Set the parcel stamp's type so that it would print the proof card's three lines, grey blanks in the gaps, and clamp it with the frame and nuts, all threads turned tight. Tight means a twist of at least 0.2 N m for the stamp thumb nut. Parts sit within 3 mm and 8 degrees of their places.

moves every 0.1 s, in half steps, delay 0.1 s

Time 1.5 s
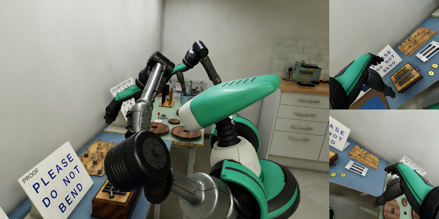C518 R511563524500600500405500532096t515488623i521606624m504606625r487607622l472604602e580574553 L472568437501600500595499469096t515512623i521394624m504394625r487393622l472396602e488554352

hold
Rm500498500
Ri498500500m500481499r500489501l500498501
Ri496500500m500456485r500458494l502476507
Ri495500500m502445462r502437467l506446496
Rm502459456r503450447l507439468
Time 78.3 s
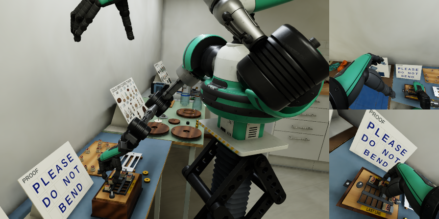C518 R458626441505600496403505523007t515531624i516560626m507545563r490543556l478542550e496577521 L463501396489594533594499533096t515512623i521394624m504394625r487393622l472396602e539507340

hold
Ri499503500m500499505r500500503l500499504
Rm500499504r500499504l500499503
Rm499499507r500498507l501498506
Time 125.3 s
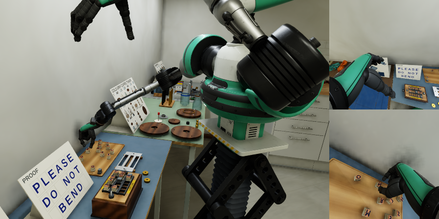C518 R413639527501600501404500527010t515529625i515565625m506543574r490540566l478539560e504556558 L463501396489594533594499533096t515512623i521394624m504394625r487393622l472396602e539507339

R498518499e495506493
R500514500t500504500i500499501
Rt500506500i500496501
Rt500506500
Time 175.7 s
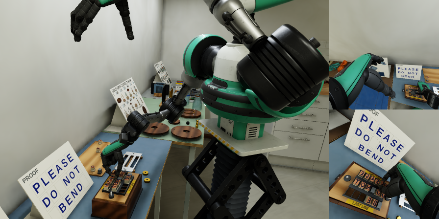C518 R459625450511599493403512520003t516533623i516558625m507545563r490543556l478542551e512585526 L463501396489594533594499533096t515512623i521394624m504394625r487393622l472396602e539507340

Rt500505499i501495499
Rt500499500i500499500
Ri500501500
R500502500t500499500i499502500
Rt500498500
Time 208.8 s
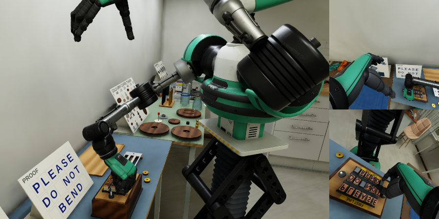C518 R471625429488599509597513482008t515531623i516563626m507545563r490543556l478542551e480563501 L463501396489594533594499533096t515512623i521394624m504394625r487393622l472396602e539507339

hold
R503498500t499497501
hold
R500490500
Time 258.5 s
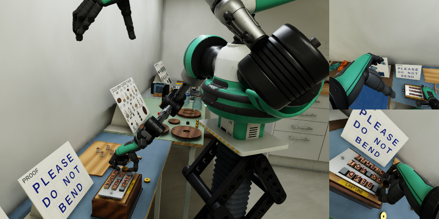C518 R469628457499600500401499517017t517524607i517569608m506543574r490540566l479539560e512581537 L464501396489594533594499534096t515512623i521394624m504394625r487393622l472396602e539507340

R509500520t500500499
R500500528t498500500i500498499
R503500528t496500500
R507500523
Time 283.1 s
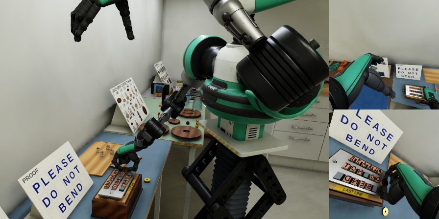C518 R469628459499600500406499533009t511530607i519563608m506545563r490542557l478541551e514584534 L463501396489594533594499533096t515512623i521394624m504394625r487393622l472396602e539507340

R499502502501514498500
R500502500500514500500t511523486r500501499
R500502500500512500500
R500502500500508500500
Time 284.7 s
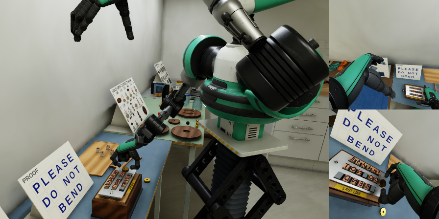C518 R469625460500600500404500528023t514520607i518572608m506543568r490542559l478541553e513582536 L463501396490594533594499533096t515512623i521394624m504394625r487393622l472396602e539507340

R550476540500482500500m500500505r500501503l500500503e510466564
R569492558500474500500t501501500r500500502l500500502e519444589
R575520563501472498500r500500502l500500502e526434592
R569546555501472498500r500499502
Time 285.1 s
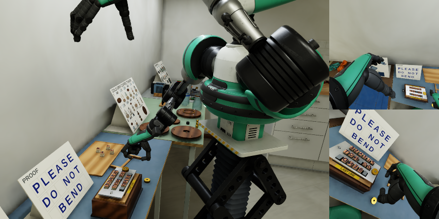C518 R481621469499600500401499513022t516521606i517572607m506543574r490541564l478540558e515575548 L463501396490594533594499533096t515512623i521394624m504394625r487393622l472396602e539507340

R545572536500472500500
R522584517500474500500l501500501
R508578506501478498500
R500562503500482500500
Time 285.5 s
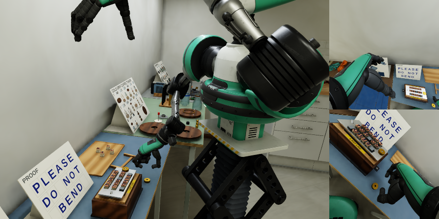C518 R489637476500600501400500493022t516521606i517572607m506543574r490540566l479539559e520566560 L463501396489594533594499533096t515512623i521394624m504394625r487393622l472396602e539507340

R500542500498490499500
R500524500498496499500
R500510500500498500500
R500504500
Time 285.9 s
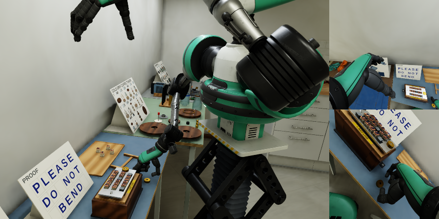C518 R489645476501600500401501486022t516521606i517572607m506543574r490540566l479539560e520566560 L463501396489594533594499533096t515512623i521394624m504394625r487393622l472396602e539507340

hold
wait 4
R500500500
R498504499
R500506497
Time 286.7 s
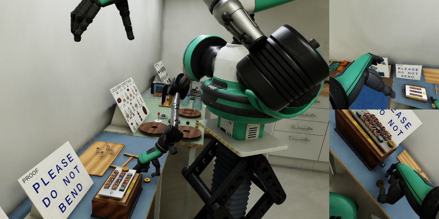C518 R489646476501600500401501486022t516521606i517572607m506543574r490540566l479539560e521567559 L463501396489594533594499533096t515512623i521394624m504394625r487393622l472396602e539507340

R500508497
R500508500
R500506500
R500508500
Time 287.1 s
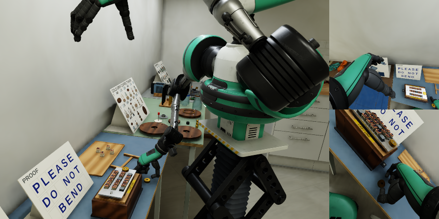C518 R489647476500600500401501486022t516521606i517572607m506543574r490540566l479539560e521568559 L463501396489594533594499533096t515512623i521394624m504394625r487393622l472396602e539507340

R500510500
R500510500
R501508498
R501508498
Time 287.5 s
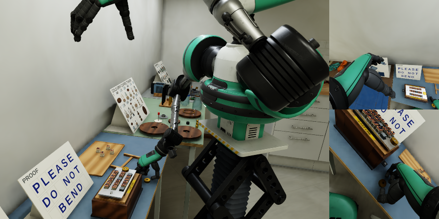C518 R489649476501600500401501486022t516521606i517572607m506543574r490540566l479539560e521568558 L463501396489594533594499533096t515512623i521394624m504394625r487393622l472396602e539507340

R500508500
R499506502
R500506500
R500500500
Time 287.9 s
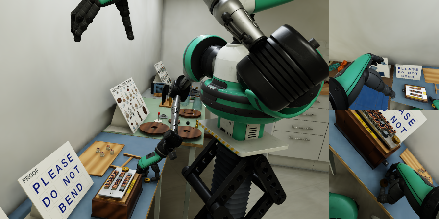C518 R489651475500600500401500486022t516521606i517572607m506543574r490540566l479539560e522569558 L463501396489594533594499533096t515512623i521394624m504394625r487393622l472396602e539507340

Ri499501501
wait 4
Rt501502500i500499501
Rt501505500i501496501
hold
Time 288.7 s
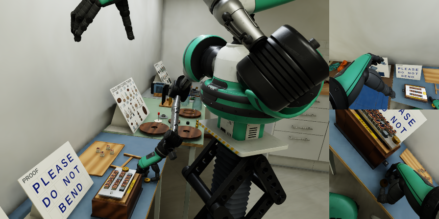C518 R489650475500600500401500486021t517522606i517572607m506543574r490540566l479539560e522569558 L463501396489594533594499533096t515512623i521394624m504394625r487393622l472396602e539507340

R502500501i500495500
Rt500502500i500495500
Ri500495500
Rt500502500i501495500
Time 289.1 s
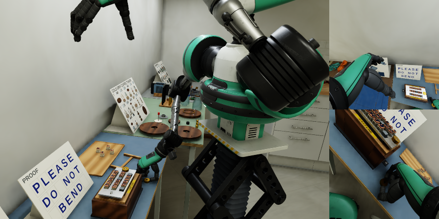C518 R489650475500600500401501486014t517526606i517566608m506543574r490540566l479539560e522569558 L463501396489594533594499533096t515512623i521394624m504394625r487393622l472396602e539507340

Rt500503500i500495500
Rt500499500i500499500
Rt500502499i500498499m500500499l500500499
Rt501504498i501496498m500500497r500500497l500500497
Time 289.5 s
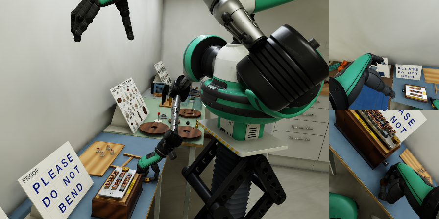C518 R489650475501600500401501486011t517527607i518563608m506543574r490540566l479539560e522569558 L463501396489594533594499533096t515512623i521394624m504394625r487393622l472396602e539507340

Rt501506498i501495498
Rm500500497r500500497
R500490500t500506498i501493497m500500497r500500497l501501498
R500478500m500500497l501501498
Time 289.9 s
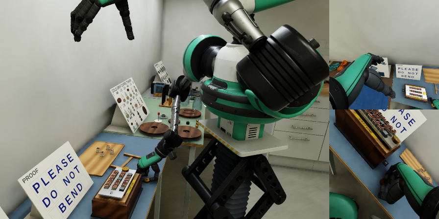C518 R489650476501600500401501486009t518529606i518563608m506543571r490540563l479539557e522569558 L463501396489594533594499533096t515512623i521394624m504394625r487393622l472396602e539507340

R500454500m500500497r500500497l501501498
R501430498500502500500m500500497r500500497l500500498
R500412500
R498404496500502500500m500500497r500501497l500500498
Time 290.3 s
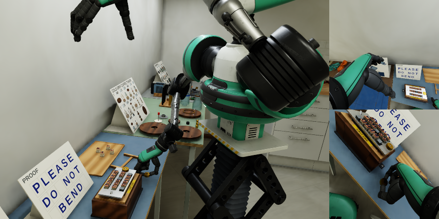C518 R489641475500600500401500487009t518529606i518563608m506543567r490540560l479540554e520566560 L463501396489594533594499533096t515512623i521394624m504394625r487393622l472396602e539507340

R485418470
R469444442500502500500e478544454
R455470415t499505498m500501499r500501499l500501499e471572421
R444488400500502500500e470580397
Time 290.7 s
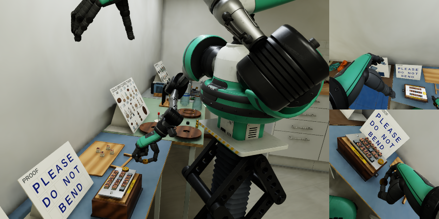C518 R486624469500600500401500488009t518529606i518563608m506543564r490541557l479540552e517567558 L463501396489594533594499533096t515512623i521394624m504394625r487393622l472396602e539507340

R441496391500504500500e468570383
R439498390m500501499r499501499e465552380
R443498395500502500500e466534386
R448498405e468522395
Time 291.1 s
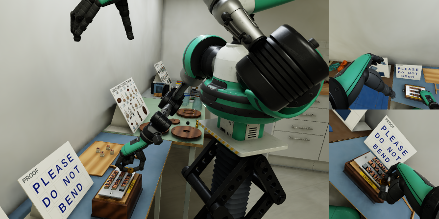C518 R473623447501600501400501490010t518529607i518563608m506545563r490542556l478541551e510582534 L463501396489594533594499533096t515512623i521394624m504394625r487393622l472396602e539507340

R457500420499502502500e476510414
R466502437e484504434
R477504459499502502500e490500458
R486508479
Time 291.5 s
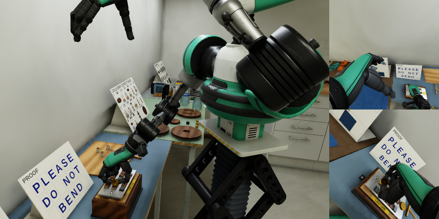C518 R464623429501600501400501491010t518529607i518563608m506545563r490542556l478542551e504585514 L463501396489594533594499533096t515512623i521394624m504394625r487393622l472396602e539507340

R495506491
R498502496
hold
hold
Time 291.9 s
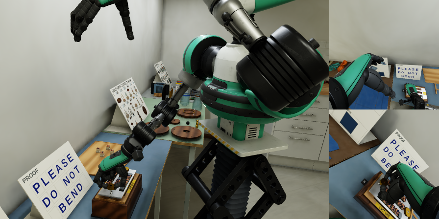C518 R462624425500600501400500492010t518529607i518563608m506545563r490542556l478542551e503585511 L463501396489594533594499533096t515512623i521394624m504394625r487393622l472396602e539507340

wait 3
R500500500
R501502498
R501506498
R502506497
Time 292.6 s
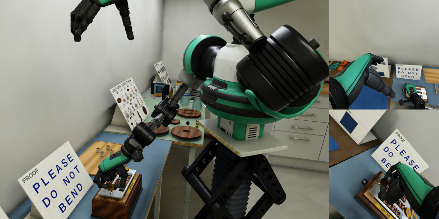C518 R462625425500600501400500492010t518529607i518563608m506545563r490542556l478542551e503585511 L463501396489594533594499533096t515512623i521394624m504394625r487393622l472396602e539507340

R502506497500502500500
R501504498
R500504500
R500504500
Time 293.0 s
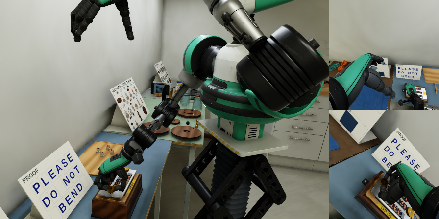C518 R462626425500600501400500493010t518529607i518563608m506545563r490542556l478542551e504585510 L463501396489594533594499533096t515512623i521394624m504394625r487393622l472396602e539507340

R500506500
R500506500
R500506500
R500508500
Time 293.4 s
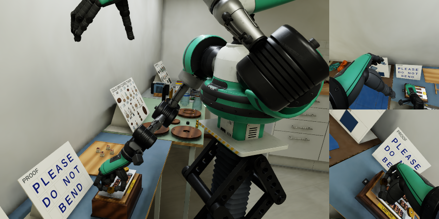C518 R462627425500600501400500493010t517530606i518563608m506545563r490542556l478542551e504585510 L463501396489594533594499533096t515512623i521394624m504394625r487393622l472396602e539507340

R500498500
hold
hold
hold
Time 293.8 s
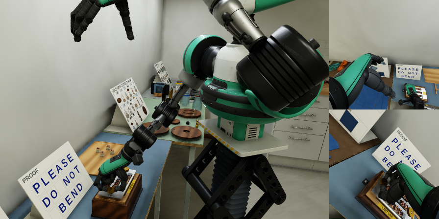C518 R462627425500600501400500493010t517529607i518563608m506545563r490542556l478542551e504585510 L463501396490594533594499533096t515512623i521394624m504394625r487393622l472396602e539507340

hold
hold
R500492500
R500486500
R498486503500498503500
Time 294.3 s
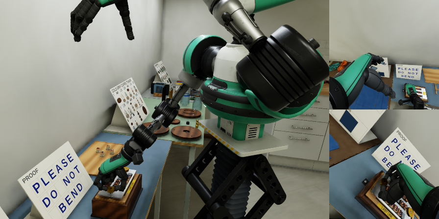C518 R462626425500600501400500493010t517529607i518563608m506545563r490542556l478542551e504585510 L463501396489594533594499533096t515512623i521394624m504394625r487393622l472396602e539507340

R498492506
R498496506500500500500
hold
hold
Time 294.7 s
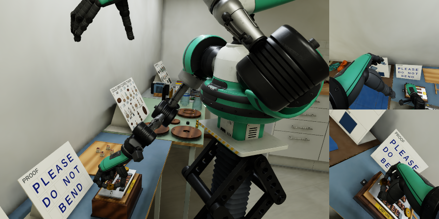C518 R461625426499600501400500492010t517529607i518563608m506545563r490542556l478542551e504585511 L463501396489594533594499533096t515512623i521394624m504394625r487393622l472396602e539507340

hold
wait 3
R500500500502500501500
R502504497504500501500
R504506495507500501500
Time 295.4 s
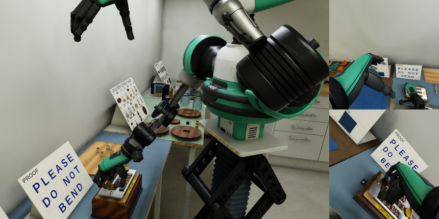C518 R461625426499600502400499492010t517529607i518563608m506545563r490542556l478542551e504585511 L463501396489594533594499533096t515512623i521394624m504394625r487393622l472396602e539507340

R504506495510500500500
R502504494507500501500
R501504498
R500506500
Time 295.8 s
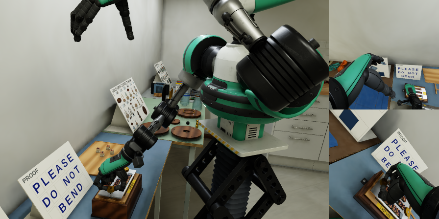C518 R462626425499600507400499492010t517529607i518563608m506545563r490542556l478542551e503585508 L463501396489594533594499533096t515512623i521394624m504394625r487393622l472396602e539507340

R500506500
R500506500
R502506501
R500500500
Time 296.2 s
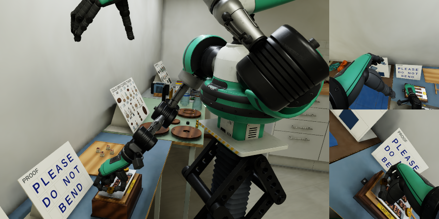C518 R462627425499600507400499492010t517530606i518563608m506545563r490542556l478542551e504585507 L463501396489594533594499533096t515512623i521394624m504394625r487393622l472396602e539507340

hold
R500500500
hold
hold
hold
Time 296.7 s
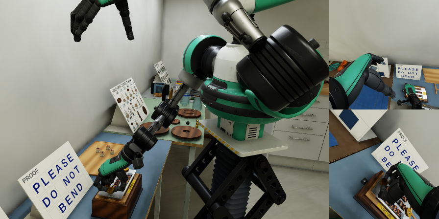C518 R462627425499600507400499492010t517530607i518563608m506545563r490542556l478542551e504585507 L463501396489594533594499533096t515512623i521394624m504394625r487393622l472396602e539507340

R502492501497500500500
R500486503494500498500
R497488508494500498500
R496492512493500499500
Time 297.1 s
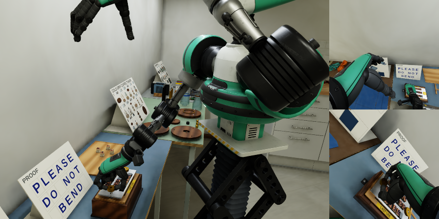C518 R462625425500600504400500492010t517530607i518563608m506545563r490542556l478542551e504585509 L463501396489594533594499533096t515512623i521394624m504394625r487393622l472396602e539507340

hold
R500498503
hold
hold
hold
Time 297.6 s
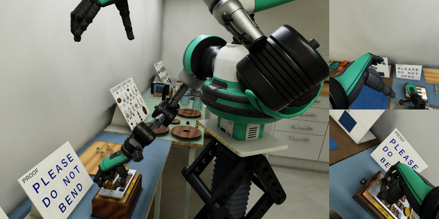C518 R461625426500600502400500492010t517530607i518563608m506545563r490542556l478542551e504585511 L463501396489594533594499533096t515512623i521394624m504394625r487393622l472396602e539507340

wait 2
R500500500
R501502496502500501500
R502504491506500502500
R503506490506500502500
R503504492503500502500
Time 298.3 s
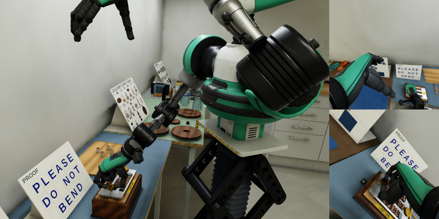C518 R462625426499600504400499492010t517530607i518563608m506545563r490542556l478542551e504585510 L463501396489594533594499533096t515512623i521394624m504394625r487393622l472396602e539507340

R502504497502500501500
R501504498
R500506500
R500506500
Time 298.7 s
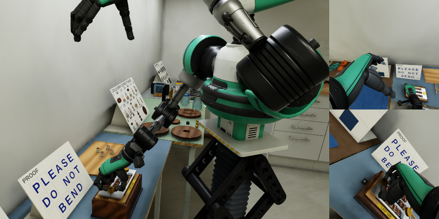C518 R462627425498600506400498492010t517530607i518563608m506545563r490542556l478542551e504585508 L463501396489594533594499533096t515512623i521394624m504394625r487393622l472396602e539507340

R500506500
R500508500
R500500500
hold
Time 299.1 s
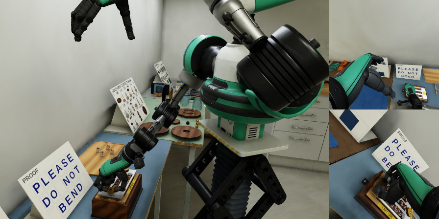C518 R462628425498600506400499492010t517529607i518563608m506545563r490542556l478542551e504585508 L463501396489594533594499533096t515512623i521394624m504394625r487393622l472396602e539507340

Rt500504498i502491496r500501500
hold
hold
hold
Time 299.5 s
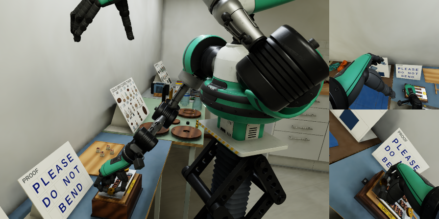C518 R462627425498600506400498492010t517529607i518563608m506545563r490543556l478542551e504585508 L463501396490594533594499533096t515512623i521394624m504394625r487393622l472396602e539507340

R500490503503500500500
R499482504
R497486508501500498500
R497494513
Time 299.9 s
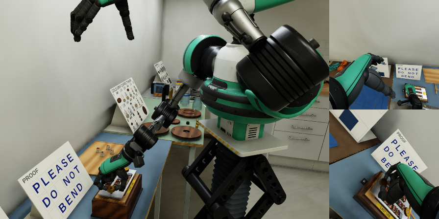C518 R462625425498600507400499492010t518529607i518563608m506545563r490543556l478542551e504585508 L463501396489594533594499533096t515512623i521394624m504394625r487393622l472396602e539507340

R498498512503500500500
hold
hold
hold
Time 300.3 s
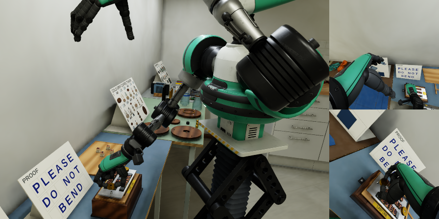C518 R461625427499600508400499492010t518529607i518563608m506545563r490543556l478542551e503585509 L463501396489594533594499533096t515512623i521394624m504394625r487393622l472396602e539507340

R500500500
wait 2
R501500498
R501502496497500500500
R503504492496500502500
R503504492496500502500
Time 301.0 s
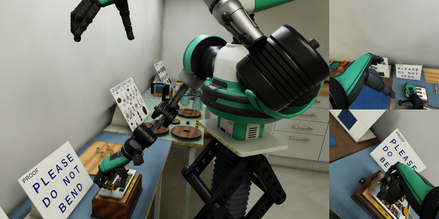C518 R461625426498600507400499492010t518529607i518563608m506545563r490543556l478542551e504585509 L463501396489594533594499533096t515512623i521394624m504394625r487393622l472396602e539507340

R502504494
R501504498499502502500
R500506500
R500506500
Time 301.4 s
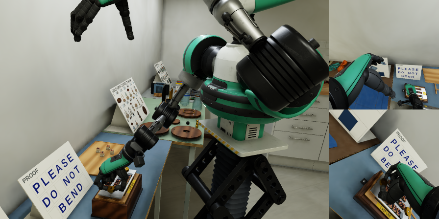C518 R462626425497600505400498493010t518529607i518563608m506545563r490543556l478542551e504585508 L463501396489594533594499533096t515512623i521394624m504394625r487393622l472396602e539507340

R500504500
R502506501
R500508500
R500498500
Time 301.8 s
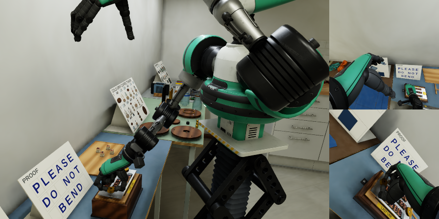C518 R462627425497600505400497493010t517529606i518563608m506545563r490543556l478542551e505586509 L463501396489594533594499533096t515512623i521394624m504394625r487393622l472396602e539507340

hold
hold
R500500500
hold
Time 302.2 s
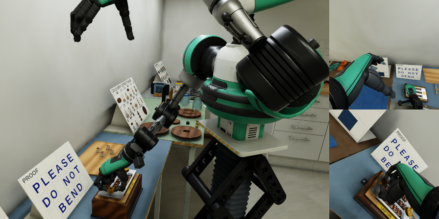C518 R462627425497600505400498493010t517529607i518563608m506545563r490543556l478542551e505586508 L463501396490594533594499533096t515512623i521394624m504394625r487393622l472396602e539507340

hold
R500492500
R500486500501498498500
R498488503
R495494509
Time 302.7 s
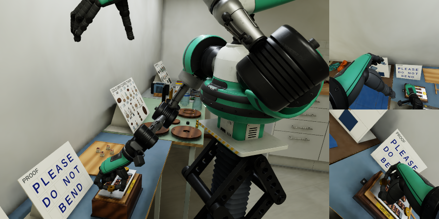C518 R462625425498600506400498492010t517529607i518563608m506545563r490543556l478542551e504585508 L463501396489594533594499533096t515512623i521394624m504394625r487393622l472396602e539507340

hold
hold
R500498500
hold
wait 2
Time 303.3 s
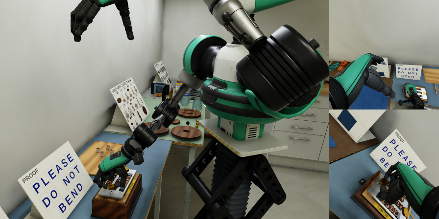C518 R461625426498600506400498492010t517529607i518563608m506545563r490543556l478542551e504585509 L463501396489594533594499533096t515512623i521394624m504394625r487393622l472396602e539507340

hold
R501500498502500501500
R501502496506500502500
R501504493509500502500
R501504493510500503500
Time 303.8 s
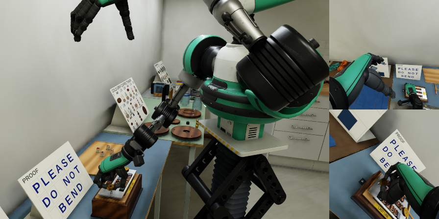C518 R461625426497600509400498492010t517529607i518563608m506545563r490543556l478542551e504585508 L463501396489594533594499533096t515512623i521394624m504394625r487393622l472396602e539507340

R502504494508500503500
R502504497
R500504500
R500506500
